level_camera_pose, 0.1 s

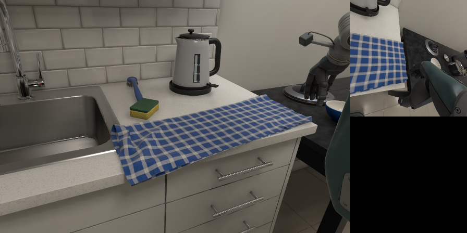R 428 263 682, -1 99 -13, 16 13 98, 70, tips 15 4 124, 21 89 125, 4 90 125, -12 90 121, -28 92 108. Camera 354, 2 44 90, 100 -3 0
R607566421499599487516513598070t500500500i500500500m500500500r500500500l500500500

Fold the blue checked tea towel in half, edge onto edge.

R603566421498599489533511594070l500499500
